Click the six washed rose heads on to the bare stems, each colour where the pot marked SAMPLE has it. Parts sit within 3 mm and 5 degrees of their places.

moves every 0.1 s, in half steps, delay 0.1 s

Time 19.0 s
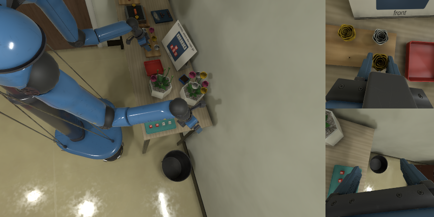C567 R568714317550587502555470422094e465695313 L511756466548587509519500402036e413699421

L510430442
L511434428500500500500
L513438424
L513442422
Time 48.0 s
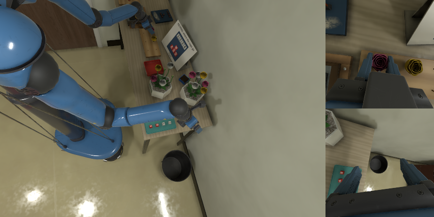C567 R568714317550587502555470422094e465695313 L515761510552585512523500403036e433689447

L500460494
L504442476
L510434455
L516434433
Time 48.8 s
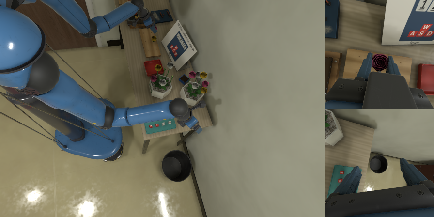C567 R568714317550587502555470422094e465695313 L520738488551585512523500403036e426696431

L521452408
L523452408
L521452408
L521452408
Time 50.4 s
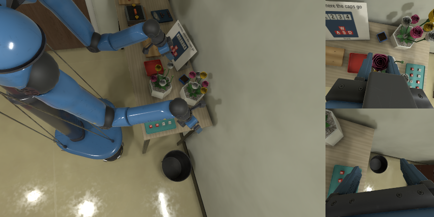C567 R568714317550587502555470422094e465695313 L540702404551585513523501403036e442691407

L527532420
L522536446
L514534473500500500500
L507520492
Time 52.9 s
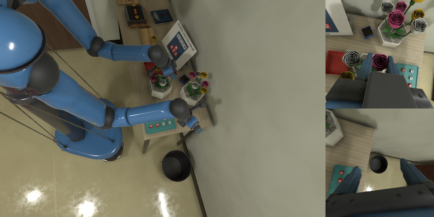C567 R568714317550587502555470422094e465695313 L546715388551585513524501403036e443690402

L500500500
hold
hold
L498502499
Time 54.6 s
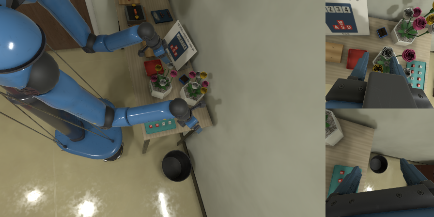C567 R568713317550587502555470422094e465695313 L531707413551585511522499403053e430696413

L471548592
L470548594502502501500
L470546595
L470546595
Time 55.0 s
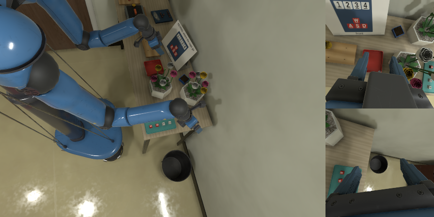C567 R568714317550587502555470422094e465695313 L526716432551585511522500402053e423698417

L470544595500500500500
L468544595
L470544594
L472546594501502503500
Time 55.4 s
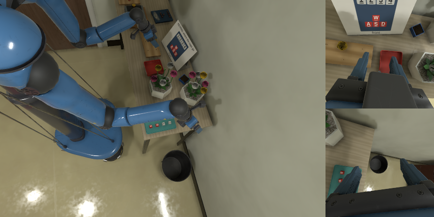C567 R568713317550587502555470422094e465695313 L518728456551585511521499402053e417699421

L472548594
L475550593
L481552589
L486552580
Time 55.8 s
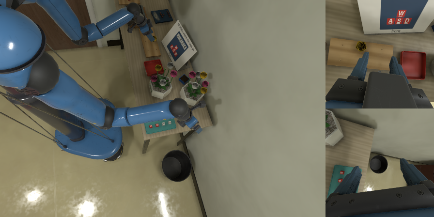C567 R568714317550587502555470422094e465695313 L513739477551586510520500402053e419698427

L496546558
L502536535
L503518514
L501504503
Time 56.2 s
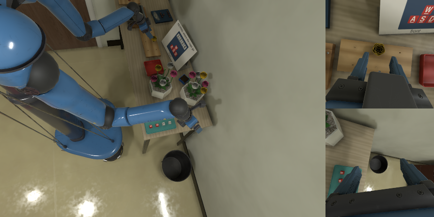C567 R568714317550587502555470422094e465695313 L512749488550586510520500402053e422697431

hold
hold
hold
hold
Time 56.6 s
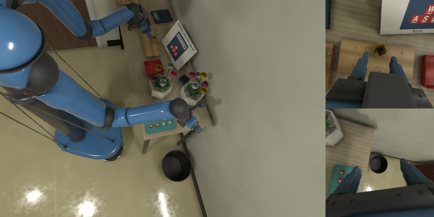C567 R568713317550587502555470422094e465695313 L512749488550586510520500402053e422697431

L510514502
L520530503
L526542505
L528550504
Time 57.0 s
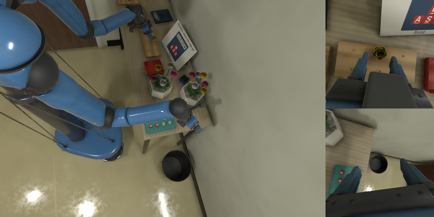C567 R568713317550587502555470422094e465695313 L516755489550586510520500402053e425696433

L524540504
L516524504500500500460
L506512500500500500460
L502504501501500498460
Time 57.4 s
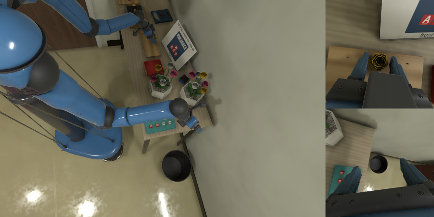C567 R568714317550587502555470422094e465695313 L520761490550586510520500402053e429694435

hold
L498500499500500500463
hold
hold
hold
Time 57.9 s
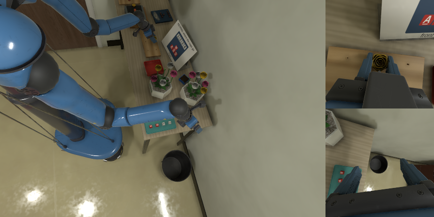C567 R568714317550587502555470422094e465695313 L520761490551585511520500402036e429694435

hold
L500480500
L499458496
L501438479
L505426457
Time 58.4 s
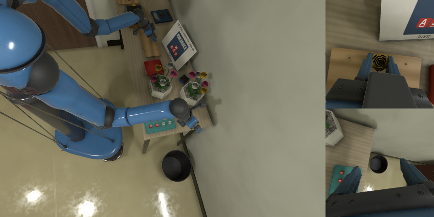C567 R568714317550587502555470422094e465695313 L520755489551586511520500402036e427695433

L508426437
L508432424
L509438416
L509442412
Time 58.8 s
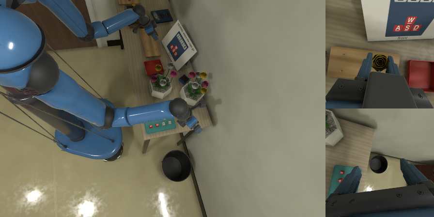C567 R568714317550587502555470422094e465695313 L521739474551585511520501402036e423697426

L509442412
L508440414
L507438415
L507438415
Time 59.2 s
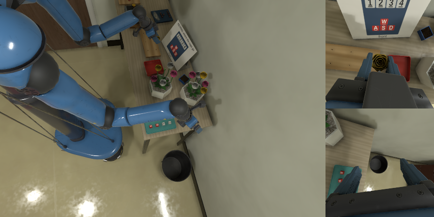C567 R568714317550587502555470422094e465695313 L523728458551585511520501402036e421698422

L507438415
L507438415
L507440415
L509442412
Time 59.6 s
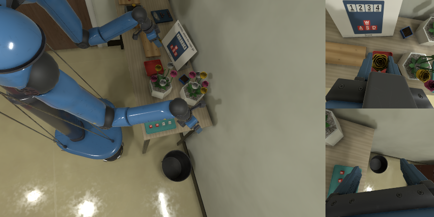C567 R568714317550587502555470422094e465695313 L524712436551585511520501402036e424698418

L512448409498500499500
L515456405
L518466402
L521476401
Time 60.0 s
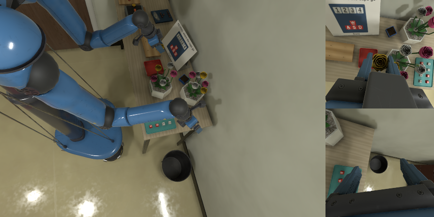C567 R568713317550587502555470422094e465695313 L526702419551585511521500402036e430696414

L522488404
L523498413500500500500
L520512439
L514520467
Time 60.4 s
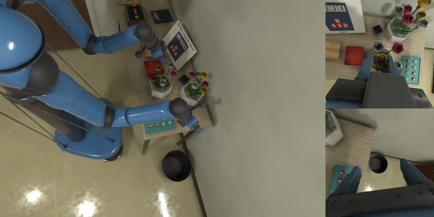C567 R568714317550587502555470422094e465695313 L531699397551585511521500402036e436693407

L507514486
hold
hold
hold
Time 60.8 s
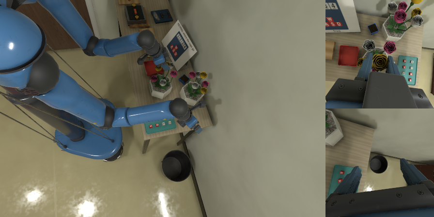C567 R568714317550587502555470422094e465695313 L533702393551585511521500402036e437693405

L500504500
L500508500
L499514502
L499518502
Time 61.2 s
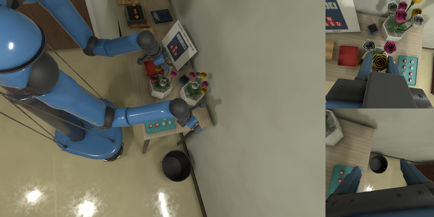C567 R568714317550587502555470422094e465695313 L533703393551585511521500402036e437693405

L500520500
L500520500
L498520499
L497528501
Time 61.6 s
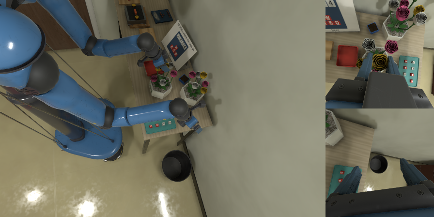C567 R568713317550586502555470422094e465695313 L533706393552585511521500402036e435694406

L499528502
L499526502
L499516502
L499506502
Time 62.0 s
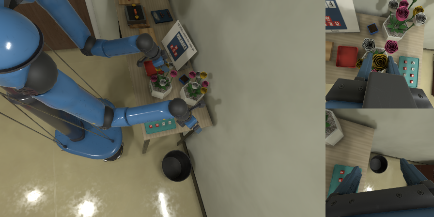C567 R568713317550586502555470422094e465695313 L533707393553584511521500402036e435694406

L499498502
L500494500
hold
hold
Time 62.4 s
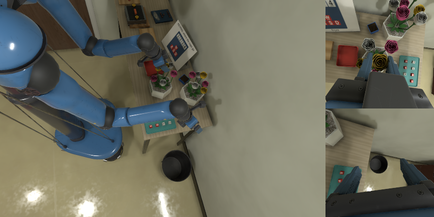C567 R568714317550587502555470422094e465695313 L533707393551585511521500402036e435694405

hold
hold
L497496501500500500510
L497498501
hold
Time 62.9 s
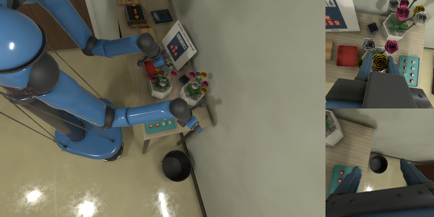C567 R568714317550587502555470422094e465695313 L533707393551585511521500402036e435694406

hold
L498500499
hold
L500502500
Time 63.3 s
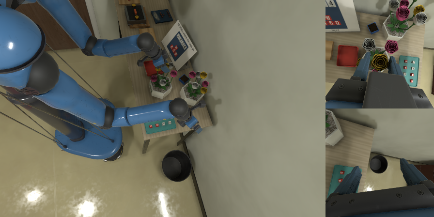C567 R568713317550587502555470422094e465695313 L533706393551585511521500402046e435694406

hold
hold
L492482499
L484466496
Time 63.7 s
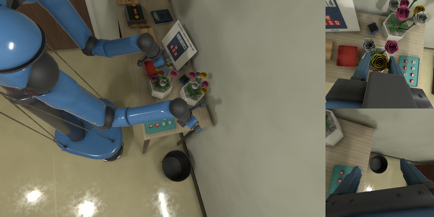C567 R568714317550587502555470422094e465695313 L533705393551585511521500402046e435694405

L477456494501500498500
L467456492500500494500
L445466489502500488500
L424476485504500484500
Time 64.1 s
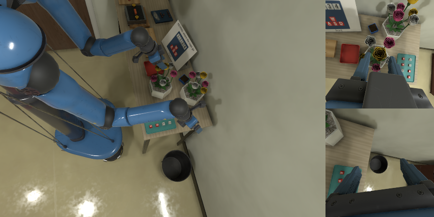C567 R568714317550587502555470422094e465695313 L525696391556582511521500402046e431695405

L414486484503500486500
L417494483503498491525
L435494485502498494500
L458494491501500498500
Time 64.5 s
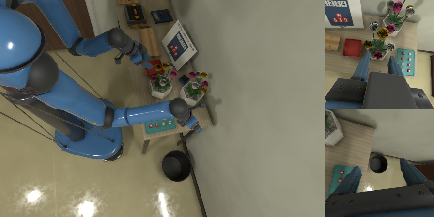C567 R568713317550586502555470422094e465695313 L507693388562577513521500402046e416699408

L481498495
L496500499
L500500500
hold
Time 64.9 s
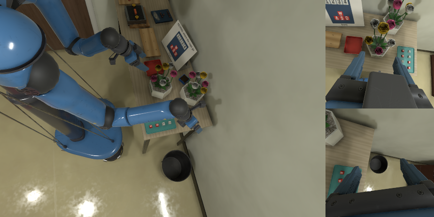C567 R568714317550587502555470422094e465695313 L505693387562577513521500402071e414699408

hold
hold
hold
hold
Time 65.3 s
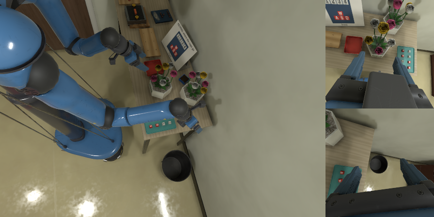C567 R568713317550587502555470422094e465695313 L504693387562577513521500402071e414699408

hold
hold
hold
hold
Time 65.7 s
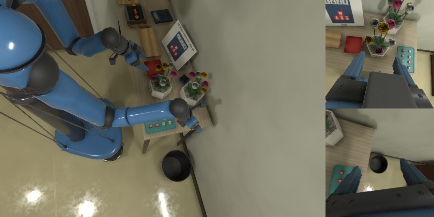C567 R568714317550587502555470422094e465695313 L505693387562577513521500402071e414699408

hold
hold
hold
hold
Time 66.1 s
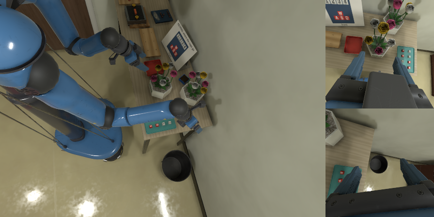C567 R568713317550587502555470422094e465695313 L505693387562577513521500402071e414699408

done
